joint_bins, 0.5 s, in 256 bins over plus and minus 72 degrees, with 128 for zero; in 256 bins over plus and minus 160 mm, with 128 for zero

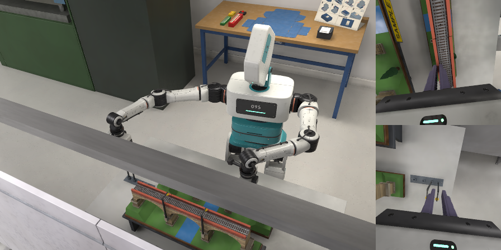R joints 94 69 -83 50 -96 97 -9, 460 -641 178, 3 -1 -100, -18 -98 0, 21. L joints 95 7 -87 59 93 -96 -48, 559 38 185, 1 0 -100, -98 18 -1, 7. Torso joints 357. Base. Camera 1513 180 1444, -71 -29 -64, -32 94 -8

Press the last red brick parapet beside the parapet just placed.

128 128 128 128 128 128 128 43 127 128 128 129 127 129 128 1 128 128 128 128
